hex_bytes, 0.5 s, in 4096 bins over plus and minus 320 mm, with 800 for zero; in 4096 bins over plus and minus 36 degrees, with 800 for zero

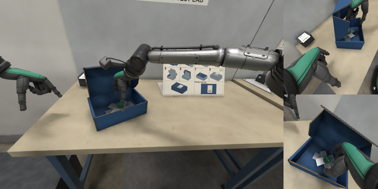R -87 267 411, -13 99 -4, -51 -3 86, 38, tips 15 10 124, 15 83 125, 6 43 74, -9 40 65, -21 39 59. L -363 261 345, 23 94 -24, -44 -12 -89, 72, tips 15 12 123, 15 -106 124, 7 -43 75, -10 -40 66, -22 -39 60. Base. Camera 382, 3 53 85, 100 -5 0

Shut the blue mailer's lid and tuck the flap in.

9127315695406D87DA9A68008008008008008008008008008008008008008008007FA63B8CB7FD8F8950412800800800800800800800800800800800800800800800800800800
